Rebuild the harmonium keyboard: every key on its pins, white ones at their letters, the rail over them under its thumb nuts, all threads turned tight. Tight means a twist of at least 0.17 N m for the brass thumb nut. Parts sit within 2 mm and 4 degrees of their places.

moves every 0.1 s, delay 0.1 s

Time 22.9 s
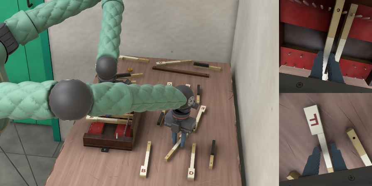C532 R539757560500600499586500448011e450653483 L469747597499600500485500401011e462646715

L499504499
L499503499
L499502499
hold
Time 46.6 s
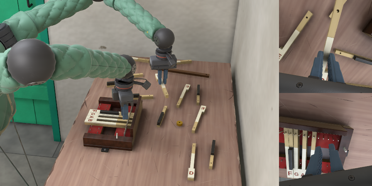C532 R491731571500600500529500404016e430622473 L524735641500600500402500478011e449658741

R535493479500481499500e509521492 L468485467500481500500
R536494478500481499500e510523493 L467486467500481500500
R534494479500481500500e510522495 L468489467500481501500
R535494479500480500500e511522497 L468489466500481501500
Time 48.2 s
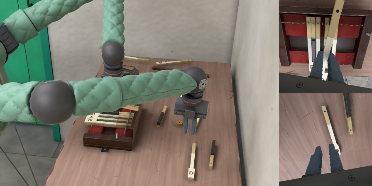C532 R547726538500600500597500477016e442647471 L473727587499600501472500404011e461635707

R508497495500495499500 L481505481500489500500
R504497498500497499500 L486506487500492500500
R501498499 L490509492500495500500
R500498500 L494511495499497500500
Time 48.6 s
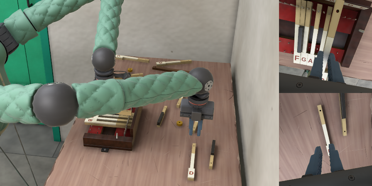C532 R550726537500600500598500482016e443648471 L467730581499600501484501401011e463634700

L498512498
L499512500
L499508501
L499504500
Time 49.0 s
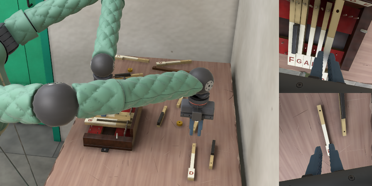C532 R550726537500600500598500482016e443648471 L467736581498600500485500401011e465636699

L499501500
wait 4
L499499501
R499498501
hold
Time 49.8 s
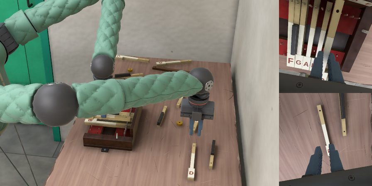C532 R550726537500600500598500482016e443648471 L467736581499600500485500401011e465637699

hold
hold
L500501500
L500504500
R499499501 L500507500
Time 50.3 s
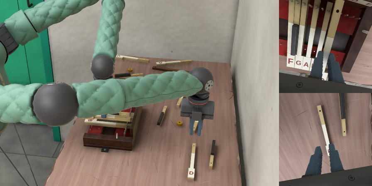C532 R550726537500600500598500482016e443648471 L467737581499600500485500401011e466637699

L499509501
L499509501e505507495
L499507500
L499506500
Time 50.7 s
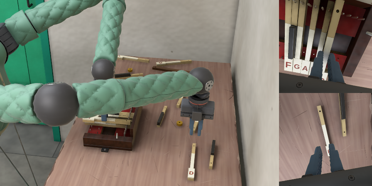C532 R550726537500600500598500482016e443648471 L467741581498600500485500401011e466638698

L499506500
L499506500
L499506500
L498506500
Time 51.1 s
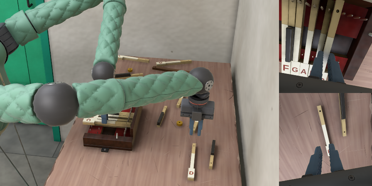C532 R550726537500600500598500482016e443648471 L467744581499600500485500401011e467640697

L498505501
L499505501500501499500
L499504501
L499502500
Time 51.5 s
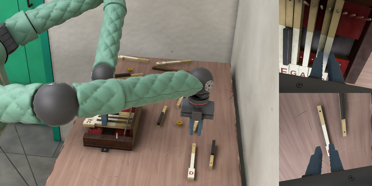C532 R550726537500600500598500482016e443648471 L467747581499600500484500401011e468641697

L499500500
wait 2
L499499500500500500510
L499499500500500500505
hold
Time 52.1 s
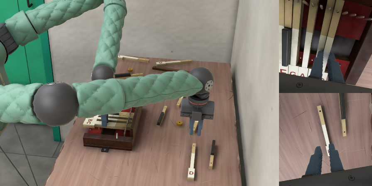C532 R550726537500600500598500482016e443648471 L467747581499600500484500401021e468641696

hold
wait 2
L499495500
L499488500
L501483502500501500508
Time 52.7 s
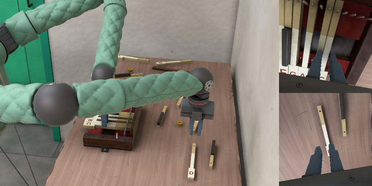C532 R550726537500600500598500482016e443648471 L467746581499600500484500401016e468641697

L505481506500503500500
L511481510500507499500
L516482515500510499500e494501516
L523483520500514500500e493504521
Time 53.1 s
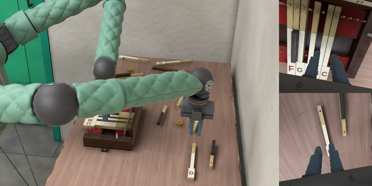C532 R550726537500600500598500482016e443648471 L470739584500600500478500402024e465639702

L529484525500517500500
L532486528500519500500
L534487530500520500500
L533491529500520500500
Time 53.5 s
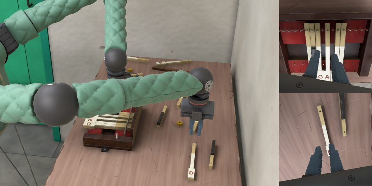C532 R550726537500600500598500482016e443648471 L483733594500600500455500411024e461642714

L534493529500521500500
L534495529500521500500e496513516
L533497528500520499500
L533499527500520499500
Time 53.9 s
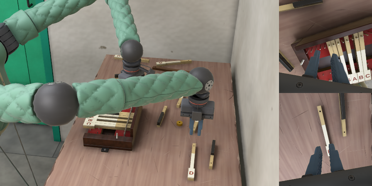C532 R550726537500600500598500482016e443648471 L497731606499600500431499428024e457646723

L533501528501520499500
L533502527501520500500
L533504528500520500500
L533505527500520500500e502516505
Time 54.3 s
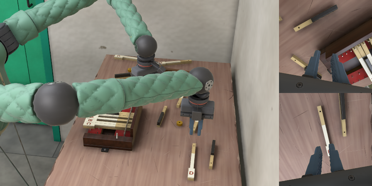C532 R550726538500600500598500482016e443648471 L511732618499600500413499450024e456652729

L533506528500520499500e502513503
L533506527500520499500
L533507528500520499500
L532508528500520500500
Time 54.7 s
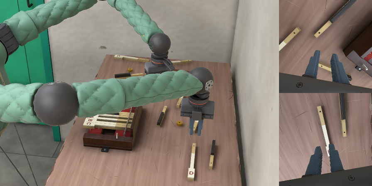C532 R550726538500600500598500482016e443648471 L525736630499600500403499477024e455657733

L532508528500520500500
L533508528500520499500
L533509527500520499500e508511493
L531508526501519499500e509510491
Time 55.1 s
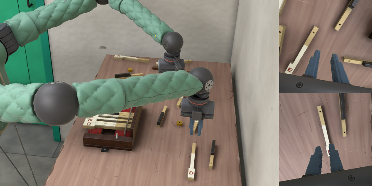C532 R550726538500600500598500482016e443648471 L539740641499600499400500505024e455662734

L527507523501517499500
L522507518500514500500
L516507513500510500500
L510506509500507499500
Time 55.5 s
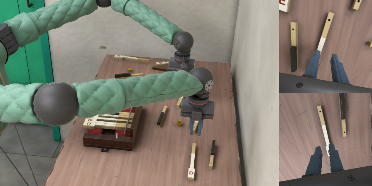C532 R550726538500600500598500482016e443648471 L550743650499600500404499527024e457665733

L505505505500504499500
L502504502
L500502500
L499501499
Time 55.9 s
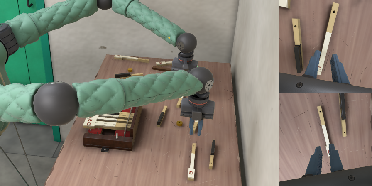C532 R550726538500600500598500482016e443648471 L553746653500600499405500532024e457667733

L499499499
hold
hold
hold
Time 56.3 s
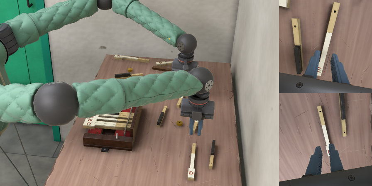C532 R550726538500600500598500482016e443648471 L553747652500600500405500532024e457667733

hold
L498497498
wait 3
L499502500
L500507500
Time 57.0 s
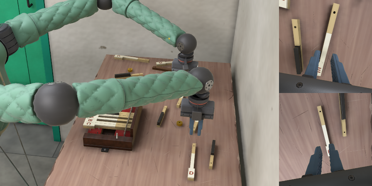C532 R550726538500600500598500482016e443648471 L553747652500600500405500532024e457667733

L500511500501500500500
L499512499
L499512499
L499511500
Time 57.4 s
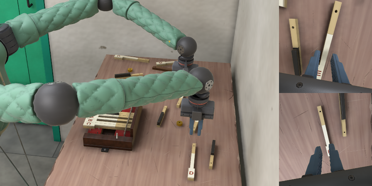C532 R550726538500600500598500482016e443648471 L553752652500600500405500532024e458669733

L499507500
L499504500
L499502499
hold
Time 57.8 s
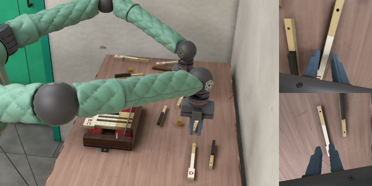C532 R550726538500600500598500482016e443648471 L553755652500600500405500532024e458671733

hold
L499498499500500500483
hold
hold
hold
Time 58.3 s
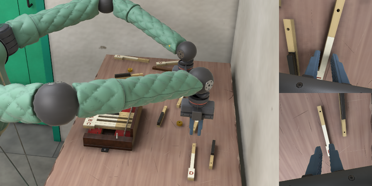C532 R550726538500600500598500482016e443648471 L553756652500600500405500532014e458671732

hold
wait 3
R498504499 L498490500
R498511498500500500509 L498481500e504494493
R498518495 L495472497500497500500
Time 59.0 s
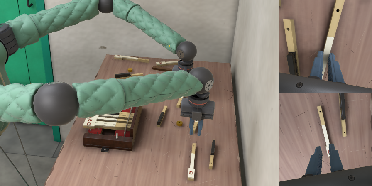C532 R550727538500600500598500482016e443649471 L553754652500600500405500532011e458669733

R498522493 L491469494500495500500
R497526493 L484471491500491500500
R498527495e509519506 L479474489500488500500
R499525497 L473479485500484500500
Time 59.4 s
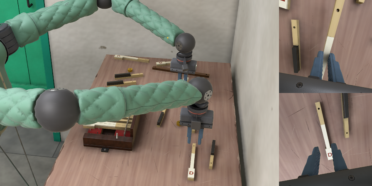C532 R550737535500600500598500482025e444654469 L549743650500600500403500523011e455664735

R499521499 L469482483500482500500
R499515499 L466484481500480500500e499490498
R499509499 L466486481501480500500e500488496
L465487480501480501500
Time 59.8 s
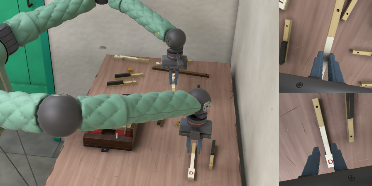C532 R550746535500600500598500482025e445657470 L537736643500600500400500497011e452658737

R498500499 L465489480500480501500
L465490481500480500500
L466491482500480500500
L466491481500480500500
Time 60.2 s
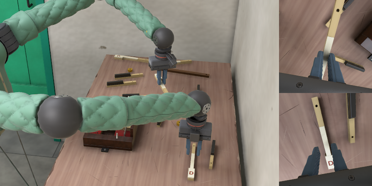C532 R550746535500600500598500482025e445657470 L523732636500600501405500469011e450655738

L466493481500480500500e503493493
L465493480500480500500e503491492
L465493480500480501500e504491491
L466494481500480501500e504493492
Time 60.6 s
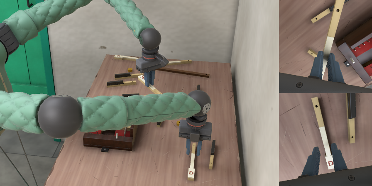C532 R550746535500600500598500482025e445657470 L509730628500600501417501444011e449651737

L466495481500479500500e504493492
L466495482500480500500e505493489
L466495481500480500500
L466496480500480500500
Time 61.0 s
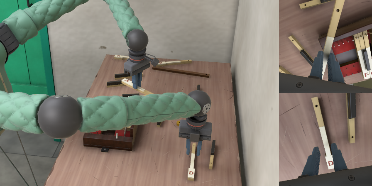C532 R550746535500600500598500482025e445657470 L496729621499600501437500422011e449646735

L466497481500480501500
L466498482500480501500
L467499482500481500500e507491485
L469500483500483500500e507491484
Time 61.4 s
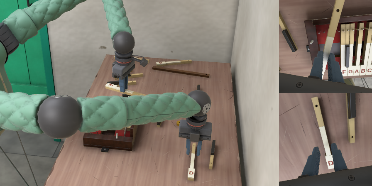C532 R550746535500600500598500482025e445657470 L482728613499600500462500408011e450642731

L475501485500485500500
L480503489500488500500
L485505492500492500500
L490508495500495501500
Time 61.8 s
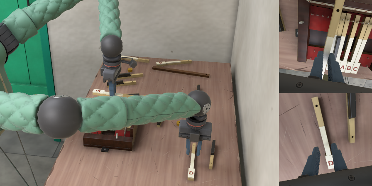C532 R550746535500600500598500482025e445657470 L472729608499600500480500402011e452639727

L494511497500497501500
L497512498
L498511499
R499498500 L499507500
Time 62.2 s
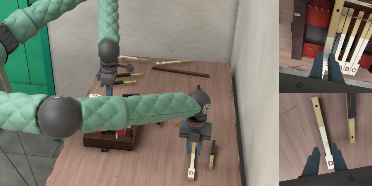C532 R550746535500600500598500482025e445657470 L471734607498600500484500401011e454642726

L499504500500500499500
L499501500
hold
hold
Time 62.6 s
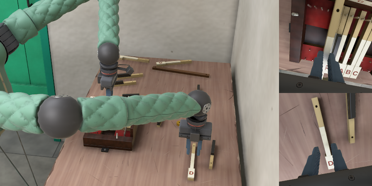C532 R550746535500600500598500482025e445657470 L471736607499600500484500401011e454642726

hold
hold
L499499499
R499499498
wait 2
R498498500
L499499500
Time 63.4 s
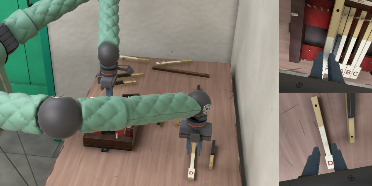C532 R550746535500600500598500482025e445657470 L471736607499600500484500401011e454642726

R499500500 L499500500
R499505499 L499502500
R499511499 L499505500e505504495
R498514499 L499508500e505504497
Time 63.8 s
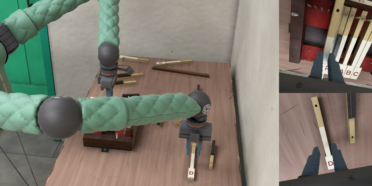C532 R550748535500600500598500482025e445659470 L471737607499600500484500401011e454643725

R498515499 L499508499
R498514499 L499508499
R499511499 L499507500
R499507499 L499506500
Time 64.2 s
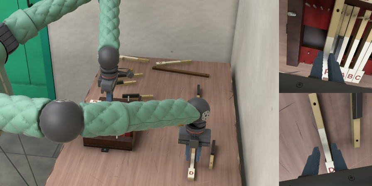C532 R550754534500600500598500482025e446662470 L471741607499600500484500401011e455644725

R499504499 L499506500
R499502499 L499506499
R499500500500501500482 L499506499
L498505499500499500500
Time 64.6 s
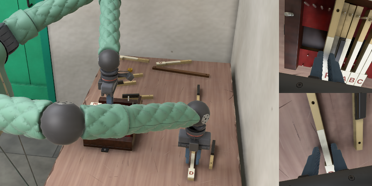C532 R550757534500600500598500482025e446662470 L471744607499600500484500401011e456646724

R498498500500500500500 L498504499
L499503499
R499498499 L499502499500500499500
L499501499
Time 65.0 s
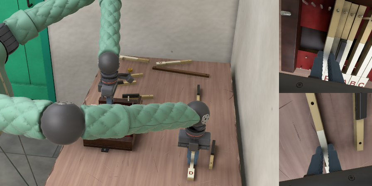C532 R549757534500600500598500482012e446662470 L471747607499600500485500401011e457647724

hold
L499499500
hold
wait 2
L499499499500500500510
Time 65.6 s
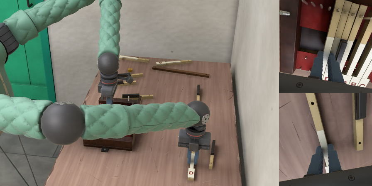C532 R550757534500600500598500482012e446662470 L471747607500600500485500401011e457647724

L499499499500500500505
hold
hold
hold
hold
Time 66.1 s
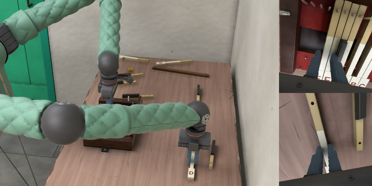C532 R550757534500600500598500482012e446662470 L471747607500600500485500401021e457647724

hold
hold
R499494500 L499494500
R499485500 L499486500
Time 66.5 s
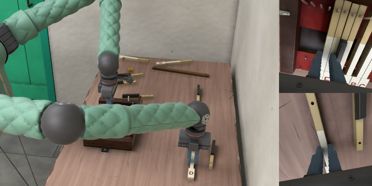C532 R550756534500600500598500482012e446662470 L471747607500600500485500401016e457647724

R496476501500501500500 L501480503500500500508e496494502
R491469502500504500500 L504480508500499500500
R486467505500507500500e497485502 L508483517
R480471509500510500500 L514486525500498500500
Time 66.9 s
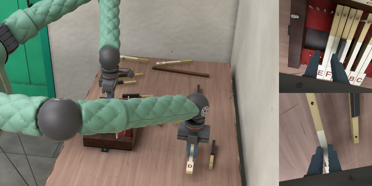C532 R547746535500600500597500477012e444656468 L473740611500600500486500401024e453644729

R474477513500513500500 L520489534500497500500
R467481515500516500500 L526491543500496500500e480511531
R464483516500518500500 L529493548500496500500e477511533
R462484516500519500500 L529494549500496500500
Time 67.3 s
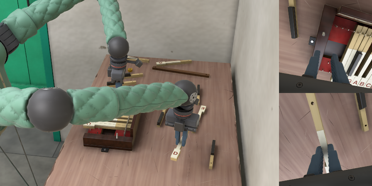C532 R535738541501600499590499457012e439647465 L483736627499600499490499400024e443647742

R461487517500520501500 L529497550501496500500
R462488517500520501500e494485501 L529498549501496499500
R462490516500519501500e494484503 L529500549501496499500
R462491516501519501500e494485502 L529501548501497500500e485512517
